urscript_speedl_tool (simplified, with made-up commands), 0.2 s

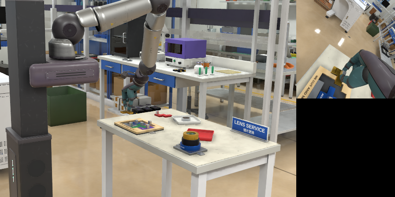R -86 466 1914, -4 100 -2, -59 -1 81, 1, tips 15 35 124, 16 57 125, 6 44 64, -10 40 57, -21 40 52. Base. Camera 544, 0 22 98, 100 -2 0

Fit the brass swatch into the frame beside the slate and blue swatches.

speedl(in_tool([0.023, -0.044, 0.084, -0.01, 0.03, 0.06]), a=5)
rq_move(255)
set_thumb([0.000, 0.000, 0.000])
set_index([0.000, 0.000, 0.000])
set_middle([0.000, 0.005, -0.006])
set_ring([0.000, 0.000, 0.000])
set_little([0.000, 0.000, 0.000])
set_base([0.000, 0.000, 0.00])
